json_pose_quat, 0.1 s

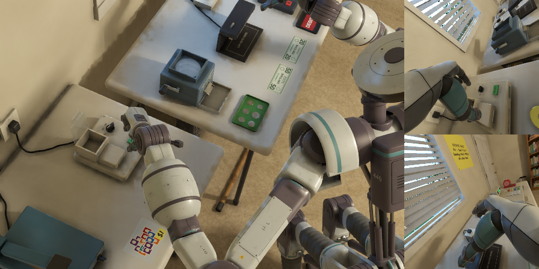R 764 55 345, 53 65 -53, 82 -56 13, 119, tips 21 -14 152, 30 130 154, 6 130 155. L 430 670 174, 24 27 -93, -97 13 -21, 50, tips 21 -10 153, 21 -106 154, 8 -55 93. Camera -567 940 1677, 51 -27 -82, -35 -93 9
{"right": {"position": [0.764, 0.055, 0.345], "rotation": [0.171, -0.759, -0.437, -0.451], "gripper": 0.119, "thumb": [0.021, -0.014, 0.152], "index": [0.030, 0.130, 0.154], "middle": [0.006, 0.130, 0.155]}, "left": {"position": [0.430, 0.670, 0.174], "rotation": [0.180, -0.659, 0.730, 0.020], "gripper": 0.050, "thumb": [0.021, -0.010, 0.153], "index": [0.021, -0.106, 0.154], "middle": [0.008, -0.055, 0.093]}}

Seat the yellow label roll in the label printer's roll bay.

{"right": {"position": [0.764, 0.055, 0.346], "rotation": [0.171, -0.759, -0.437, -0.452]}, "left": {"position": [0.395, 0.635, 0.154], "rotation": [0.157, -0.627, 0.762, 0.045]}}
